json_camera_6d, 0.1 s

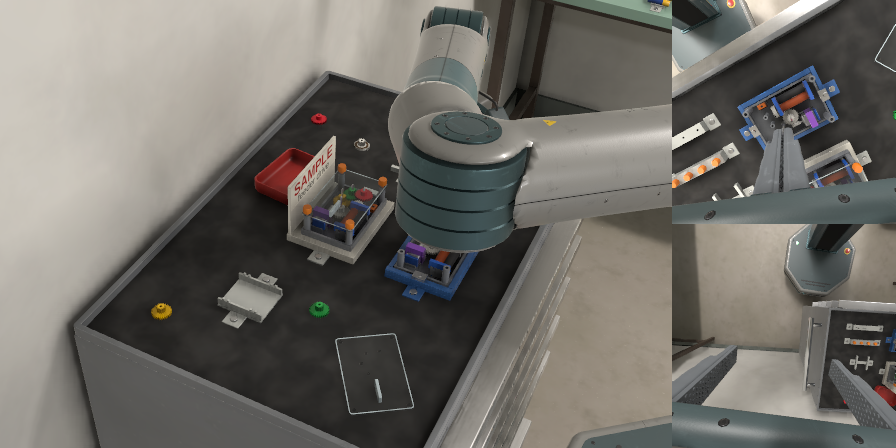R 418 -549 1318, -3 75 66, -53 55 -65, 128. L 130 -17 1234, -3 76 65, -73 43 -53, 1. Base. Camera 858, 3 -75 -66
{"right": {"position": [0.418, -0.549, 1.318], "rotation": [0.849, 0.364, -0.384, -0.528, 0.547, -0.649], "gripper": 0.128}, "left": {"position": [0.130, -0.017, 1.234], "rotation": [0.682, 0.493, -0.540, -0.730, 0.432, -0.529], "gripper": 0.001}, "base": [0.000, 0.000, 0.000]}

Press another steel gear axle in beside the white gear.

{"right": {"position": [0.419, -0.549, 1.318], "rotation": [0.849, 0.365, -0.383, -0.528, 0.547, -0.649], "gripper": 0.128}, "left": {"position": [0.130, -0.014, 1.238], "rotation": [0.682, 0.494, -0.539, -0.730, 0.432, -0.529], "gripper": 0.000}, "base": [0.000, 0.000, 0.000]}
